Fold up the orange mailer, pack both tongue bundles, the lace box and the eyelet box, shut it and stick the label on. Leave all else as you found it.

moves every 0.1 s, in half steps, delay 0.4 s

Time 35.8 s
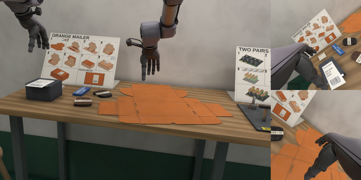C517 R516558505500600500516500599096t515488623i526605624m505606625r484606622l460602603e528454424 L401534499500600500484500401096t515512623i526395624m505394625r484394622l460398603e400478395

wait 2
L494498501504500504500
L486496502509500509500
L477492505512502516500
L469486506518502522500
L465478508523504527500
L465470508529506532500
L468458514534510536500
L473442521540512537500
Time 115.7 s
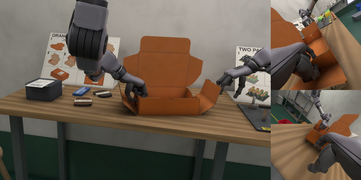C517 R607574495474596497404473488059t515512624i524585625m505585625r489540566l473538560e631505433 L509583482517598500406517471000t515463607i521450609m505455563r488457556l472460551e471515405

R421494489497500524500t500493500i500498500m500498500r500500501l500500501
R403492485498500514500t500496500 L501514494496500500500
R406494481499500506500 L499506494488500499500
R416498482500500500500 L499500494482500498500
R439504485501500490500 L499500494
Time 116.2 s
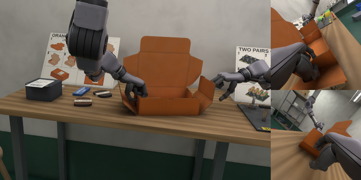C517 R592574493446584493416446490045t515519624i523579625m505578625r489540565l473537559e623508437 L510583483517598500406517471000t515463607i521450609m505455563r488457556l472460551e471515405

R457506489502500482500t500501501
R475508491505502476500t500501500
R483512492507502475500m500500501 Lt507483491i499516487
R489516491509502475500
R489524491509504475500t500502500i500500501m500499501
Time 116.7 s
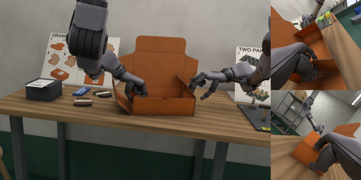C517 R571572490447584494416446489048t515515624i523577625m505578625r489540566l473537559e614512429 L509583482518598492406515470000t512463608i521451610m505455563r488457556l472460551e471515407

R489532491509504473500t500505500i500496501m500496500
R489540491511504473500
R491554489515506474500t500503500 L498502500498500500500
R493550491517506478500t500503500i500497500m500499500 Lt508482491i499513488
R502528496516504480500t500503500i500495500m500498501 L500502498t508486494i499509492
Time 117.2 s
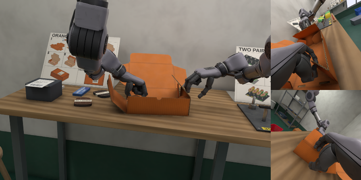C517 R570571490462593500408463488046t515517624i523579624m505576625r489540566l473537559e613513421 L510583481518598492406515470000t510463607i521452610m505455563r488457556l472460551e471514407

R508508501514502482500t500505500i500497500m500498500 Lt508494499i500502498m500501501r500501501l500500501
R504504500508500483500t501514497i499493499m500494498r500500497l500500498 Lt507501502i500497502m500501503r500501503l500501502
R502506500504500482500t501517496i499491498m500492497 Lt507503503i500495503m500501505r500502504l500501504
R502506500504500484500t502522493i499488497m500489496r500500497l500500497 Lt509488494i499512491m500500502r500501501l500500501
R504504500501500488500t502520493i499488497m500489497r500500497 Lt507504503i500496502r500500499
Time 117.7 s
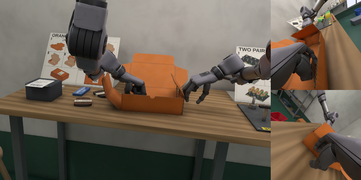C517 R570579489479597513403481488034t515522624i523572625m505571625r489540566l473537559e611514414 L509583481518598491406515469000t508455604i521457605m505455563r488457556l472460551e471515408

R504502500501500492500t502515494i499491498m500491498r500500497l500500498 Lt509487493i499512490r500500499
Rt501508497i499493499m500494499r500500497l500500498 Lm500501502r500500502l500501501
Rt500500501i500496500m500499501r500501497l500500498 Lt510487493m500500499r500499500l500501500
Rt498484507i501506502m500507505r500500506l500500504 Lt508505503i501492504m500501502r500500502l500501502
R498502500t498488506i500503502m500504504 Lm500500504r500501504l500501503
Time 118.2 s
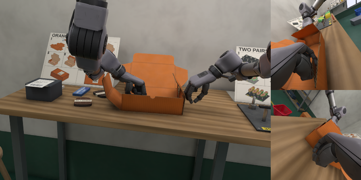C517 R571580489492598516401494488000t517548617i522558622m505556620r489540562l473537556e610514413 L509583481518598491406515469000t508455606i521456607m505455566r488458558l472460553e471515408

Rt499493505i500500502m500501503 Lt509490494i499509492m500500501r500501501l500500501
Rt500501502m500497501 Lt507506503i500493503m500499498r500500498l500499498
Rt500504501i500495500m500496501 Lt509490494i499510491l500499498
Rt500505500i499494500m500495500
Ri499494500m500496500 Lm500500497r500499498l500499498
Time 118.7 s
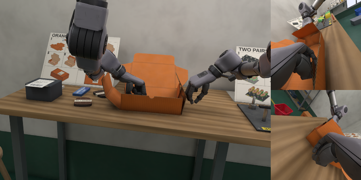C517 R571580489493598517401495488008t515537623i522561625m505558625r489540565l473537559e609514413 L509583481518598491406515469000t508452605i520458606m505456569r489459562l473462555e471515408

Ri499494500
R500500500500500502500t501508497i500496498m500497498r500500499
R502500500496500516500t502517494i499492496m500493496r500500497l500500498 Li499507493r500499498
R504498500495500530500t502518493i499492496m500492496
R508498501496500536500t501511496i500495498m500495498r500500497l500500497
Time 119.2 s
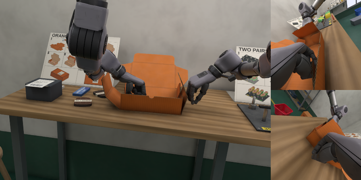C517 R571581489493598517401495488000t515541625i521554626m505551625r489540566l473538559e609514413 L509583481518598491406515469000t508451604i520460604m505455565r488458558l472460552e471515408

R508500501496500538500t500503499i500498499m500499500r500500497
R508502501496500536500r500500497l500500498
R506502501495500530500r500500497l500501498
R502506500499502506500r500501498
R496512498502502482500r500501500
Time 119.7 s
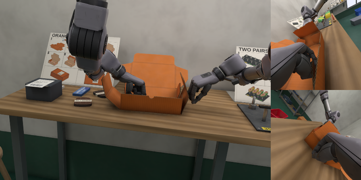C517 R571580489472595514404474488000t515544624i521553625m505549625r489540563l473538557e613514416 L509583481518598491406515469000t508451604i520460604m505456564r488457556l472460551e471515408

R493516495503500470500
R493516495503500470500m500499499
R496516496504500480500
R499514494501500490500
R500510496500500496500
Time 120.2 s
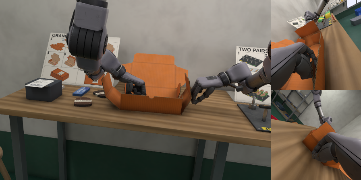C517 R571582488465593513406467489000t515543624i521554625m505550625r488541560l473538554e613514417 L509583481518598491406515469000t508450604i520460604m505456564r488457556l472460551e471515408

hold
hold
Rt501503498
hold
Rm500499500
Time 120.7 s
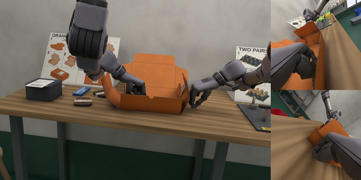C517 R571585487478596515403479488000t515544624i521554625m505550625r488541560l473538554e611514415 L509583481518598491406515469000t508450604i520460604m505456564r488457556l472460551e471515408

R500498502t500504499 L502500502
Rm500499500
hold
hold
R500504500
R500506498
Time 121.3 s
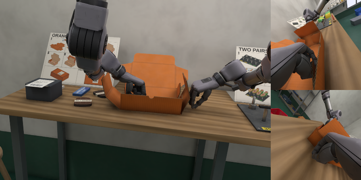C517 R571585488477596515403479488000t515543624i521554625m505550625r488541560l473538554e611514415 L509583482518598491406515469000t508450604i520460604m505456564r488457556l472460551e471515408

hold
hold
hold
hold
hold
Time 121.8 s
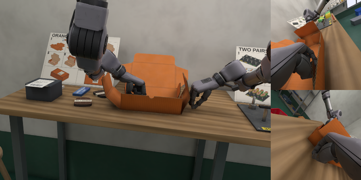C517 R571586487477596515403479488000t515543624i521554625m505550625r488541560l473538554e611514415 L509583482518598491406515469000t508450604i520460604m505456564r488457556l472460551e471515408

R522488499m500498499
R547476497 L500502500t508491495i500507494m500499499l500500499
R559470497 Lt506498498i500499498m500500502r500501502l500500501
R555466496 L502498500t505500501i500496502m500500506r500503506l500501504
R547456497500504500500t500505499 L499482508t507509505i501488505m500503509r500502506l501502508
R540446501500508498500 L500466514t505506505i501491506m500501508r500501506l501502506
R530428505502512496500 L501460522502506504500t505510505i501487505m500500505r500500506l500501504
R519414512503516494500m500499499 L501462530505512507500t507507505i501492505
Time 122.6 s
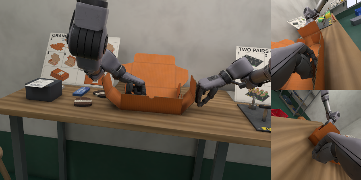C517 R580581487477596515403479488000t515543624i521554625m505550625r488541560l473538554e620512413 L509583482518598491406515469000t508450603i520459604m505455564r488458557l472460552e471515408

R497420528501522492500t500499499i500501500m500503500r500500502l500500502 L502466538507520511500t507510504i501490504
R473430543501528490500t500491500i501506500m500509500r500499504l500499504 L499474546509526513500t512511502i501490501
R454444553501532490500t500486500i501510500m500511500r500499505l500499505 L498490550508528515500t509513501i501489499
R447452558501532490500i501509500m500512500r500499504 L499510546508526515500t502510499i501492498
R454462551501526490500m500510500 L502520536509522511500t496507500i500494499
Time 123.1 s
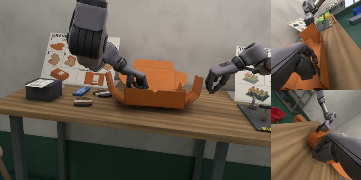C517 R589563488483597518401483498000t515544624i521554625m505550625r488541560l473538554e630508407 L509575487515599493404512475000t511458609i521447611m505456574r489460566l473462559e471515413

R463470538501520492500t500497500m500506501 L501518528507516509500t495507500i500494499
R480484520i500502500m500501500 L500510514503510506500t498507499i501492500
R493496505500504500500i500501500m500499500 Lt499509499i501491500
L502502500500500500500t500510502i501490503
Lt500510507i501490508
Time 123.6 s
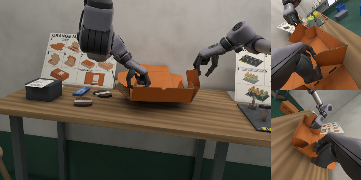C517 R578549502498598522403492524020t515530624i522564625m505565625r489540566l473537560e621512413 L509575499502600499400502498013t517473610i523434610m505456574r489459566l473462559e475514427

R500500500 Lt499512512i500492511
Lt499511513i500493512
hold
Li500495503
Li500497501
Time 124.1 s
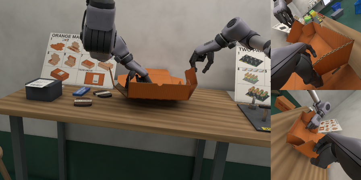C517 R576548503499598521404493527021t515529624i522565625m505565625r489540566l473538560e620512414 L509576500500600500400500501035t516488614i524418616m505456574r489459566l473462559e476513428

Rt500499501i500502501m500499500
Rt500490502i501512503m500492496
Rt500476502i503526502m500482478
Rt500467500i503530500m500480461
Rt500469497i503527497m500487461
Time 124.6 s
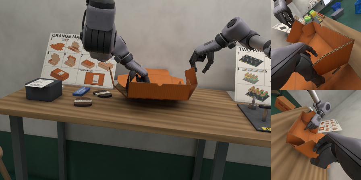C517 R576548503499598521404493527021t515529624i522565625m505565625r489540566l473538560e620512414 L509576500500600500400500501049t514497625i524410625m505456574r489459566l473462559e476513428

Rm500498477
Ri501509497m500499490
Rt500497499i500506498m500500495
Rm500500495
Rt500503501i500498500 L502502500500496500500
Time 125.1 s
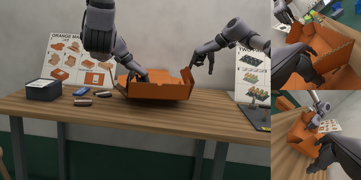C517 R577548503499598521404493527063t515493625i525600626m505543583r489540566l473538560e620512414 L509576500500600500400500501049t514497625i524410626m505456574r489459566l473462559e476513428

R500498500t500506501i499492501 L510504503500490500500
R500496500t500509501i499488501 L516508504500486500500
Rt500511500i499489500 L518510504500486500500
R500496500t500510498i499490495 L514516500500488500500
Rt500511493i499490491 L510526497500492500500
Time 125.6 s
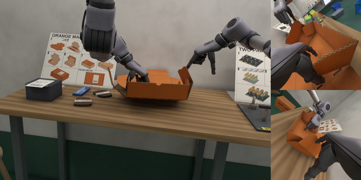C517 R576548504499598521404493527069t515490624i526602625m505544574r489540566l473538560e620512414 L509576500500600500400500499049t514497625i524410626m505456574r489459566l473462559e476514427

R500496500t500511489i499491487 L509534493
Rt500510486i499491488 L505536495
R500496500t500510490i500497493 L501536494
Rt500503495i500496497 L499534494
R500498500t500504499i500497500 L501526494
